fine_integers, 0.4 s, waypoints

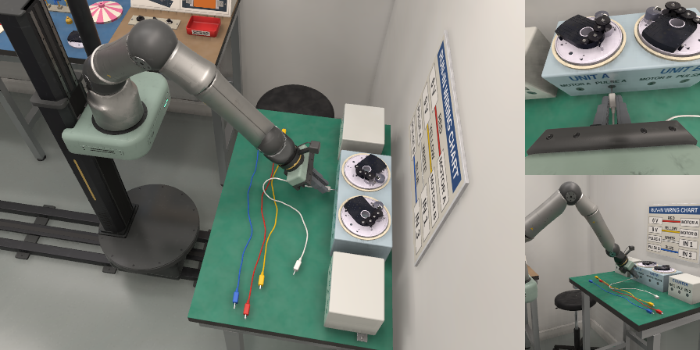R 670 -144 53, 69 0 -72, 0 -100 0, 12. Camera 616 -885 1042, -9 60 -79, 99 16 0
66985,-14439,5253,29110,-30,11695,1175

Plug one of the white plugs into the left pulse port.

68126,-14469,5197,29115,-39,11687,40
